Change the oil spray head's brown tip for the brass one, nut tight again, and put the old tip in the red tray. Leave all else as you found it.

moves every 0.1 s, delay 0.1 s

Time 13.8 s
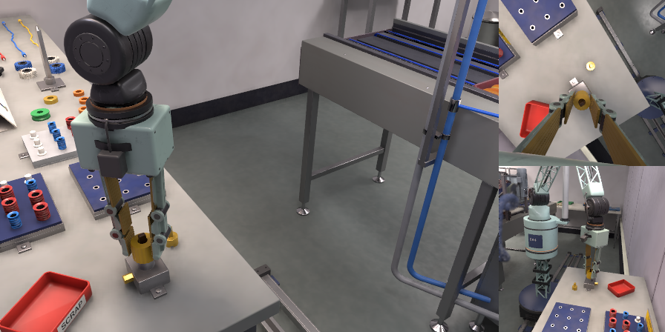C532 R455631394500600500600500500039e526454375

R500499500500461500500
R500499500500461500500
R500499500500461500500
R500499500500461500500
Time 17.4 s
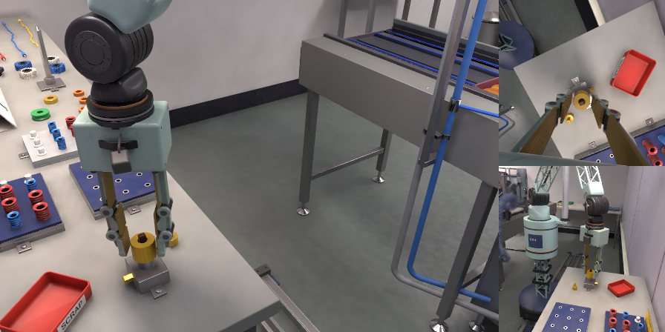C532 R455630394500600500401500514052e527453375

R500501500500540500500
R500501500500540500500
R500501500500541500500
R500500500500541500500
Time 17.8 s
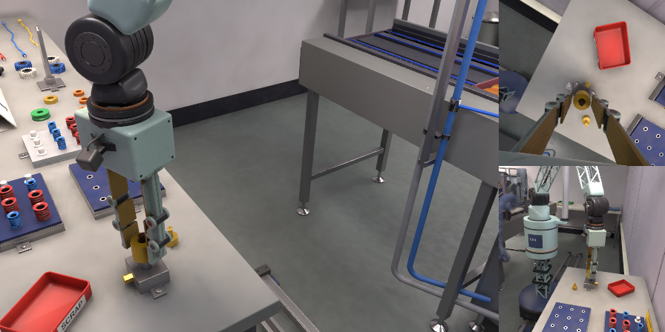C532 R455631394500600500428500570052e526454375

R500500500500540500500
R500500500499540500500
R500500500499540500500
R500500500500541500500
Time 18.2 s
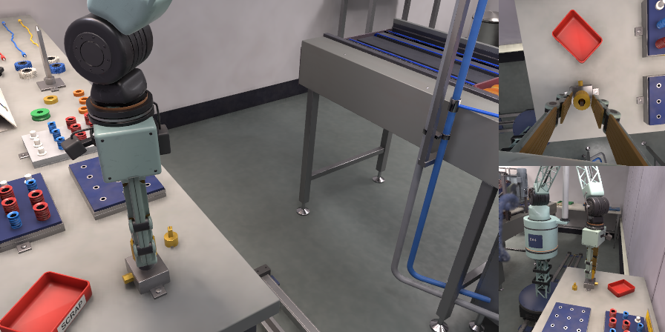C532 R455631394500600500475500597052e526454375

R500500500500541500500
R500500500500540500500
R500500500500540500500
R500500499500541500500
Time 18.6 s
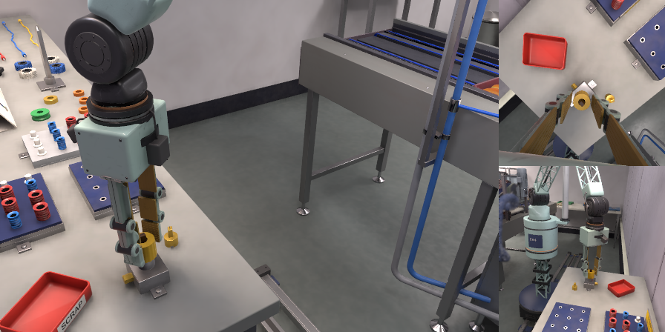C532 R455631394500600500543500590052e526454375

R500500500500541500500
R500500500500540500500
R500500500500540500500
R500500500500540500500
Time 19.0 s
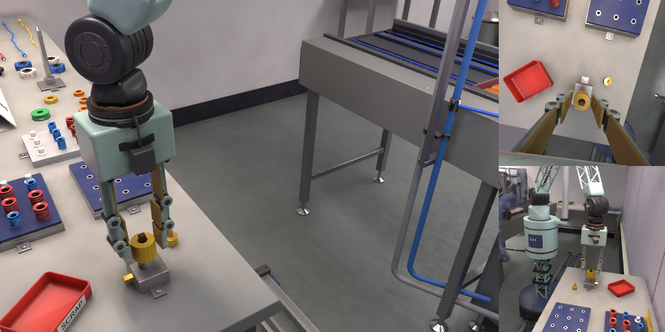C532 R455631394500600500584500555052e526454375

R500500500500541500500
R500500500500541500500
R500500500500541500500
R500500500500540500500
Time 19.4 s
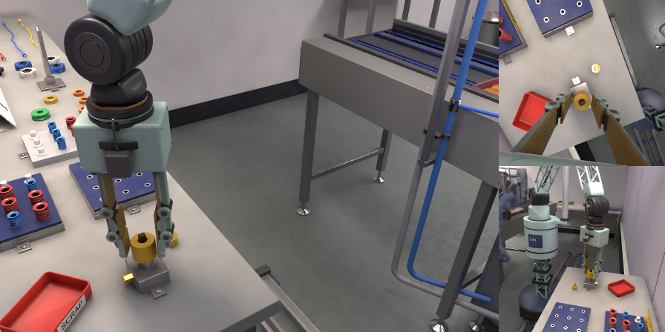C532 R455631394500600500599500487052e526454375

R500500500500540500500
R500500500500540500500
R500500500500533500460
R500500500500516500460
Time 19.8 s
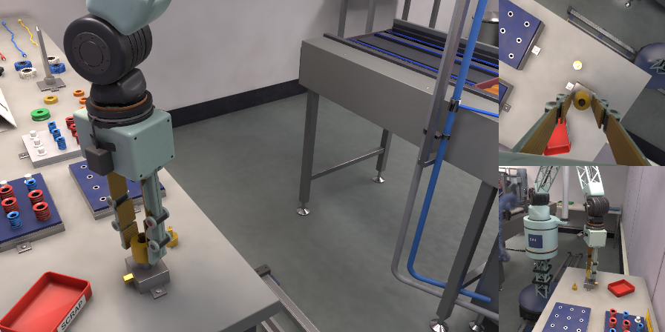C532 R455631394500600500575500433052e526454375

R500500500500496500460
R500500500500476500460
R500500500500464500490
R500500500500460500490
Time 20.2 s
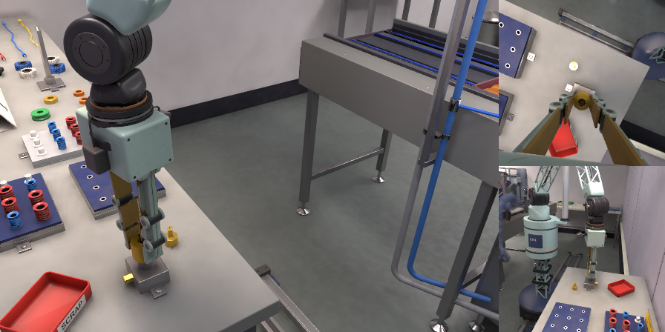C532 R455631394500600500584500445039e526454375

R500500500500460500490
R500500500500461500500
R500500500500461500500
R500499500500461500500
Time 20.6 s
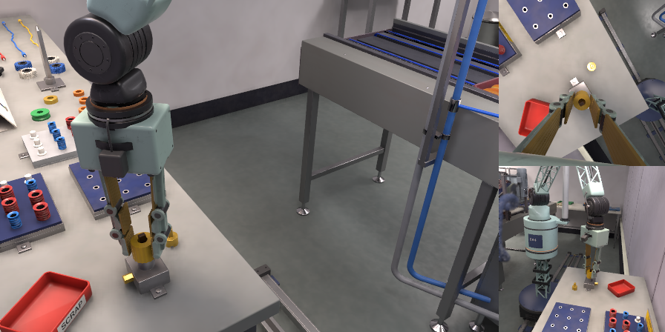C532 R455631394500600500600500496039e526454375

R500499500500461500500
R500499500500461500500
R500499500500460500500
R500499500500460500500
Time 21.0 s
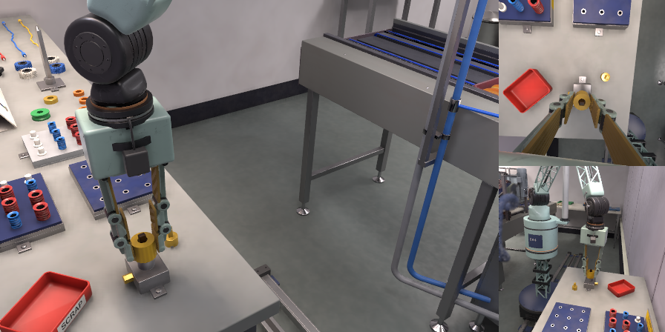C532 R455630394500600500585500553039e526453375

R500499500500461500500
R500499500500461500500
R500499500500461500500
R500499500500461500500
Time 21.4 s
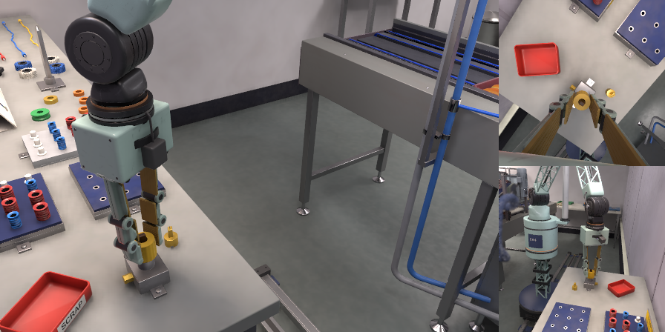C532 R455630394500600500533500595039e526453375

R500499500500461500500
R500499500500461500500
R500498500500460500500
R500498500500460500500
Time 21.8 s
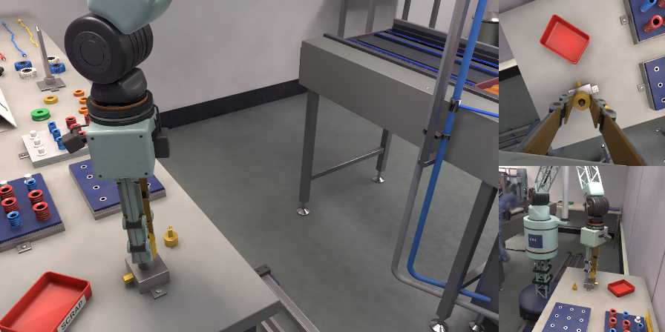C532 R455630394500600500473500596039e527453375

R500498500500461500500
R500498500500461500500
R500498500500461500500
R500498500500461500500
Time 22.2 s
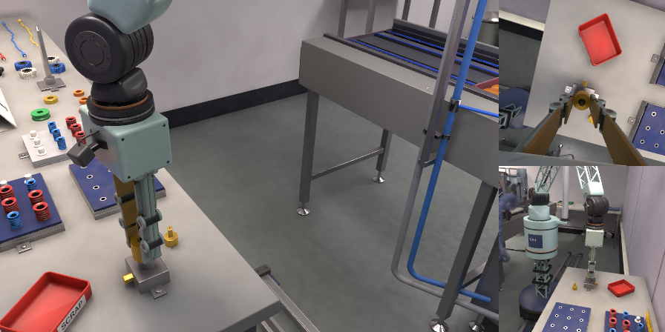C532 R455630394500600500423500564039e527453375

R500498500500460500500
R500498500500460500500
R500498500500461500500
R500498500500461500500
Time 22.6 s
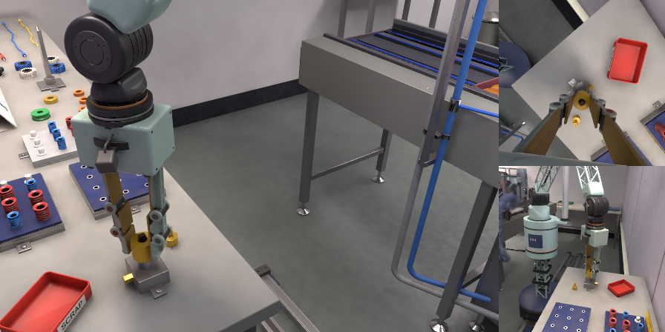C532 R455630394500600500401500516039e527453375

R500498500500461500500
R500497500500461500500
R500497500500461500500
R500497500500461500500
